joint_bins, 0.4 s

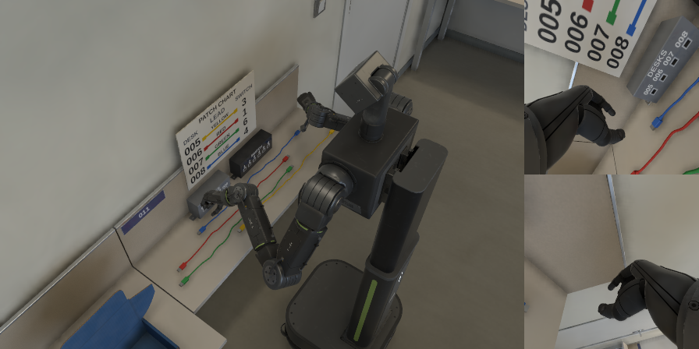R joints -2 32 -13 113 -34 -70 38, 497 -386 186, 24 -63 -74, 88 -19 44, 16, tips 13 19 105, 13 59 106, 5 36 62, -8 34 56, -18 33 50. L joints 3 27 -23 117 -15 -72 23, 493 248 151, 21 40 -89, -98 7 -20, 16, tips 13 -19 105, 13 -59 106, 5 -37 62, -8 -34 56, -18 -33 51. Torso joints 804. Base. Camera -285 932 1554, 39 -51 -77, -80 -59 -2

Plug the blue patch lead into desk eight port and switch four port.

151 111 114 91 136 127 79 50 128 128 128 128 128 128 128 128 128 128 128 128 128 128 128 134 99 125 102 83 108 98 50 128 128 128 128 128 128 128 128 128 128 128 128 128 128 128 128 128 128 128
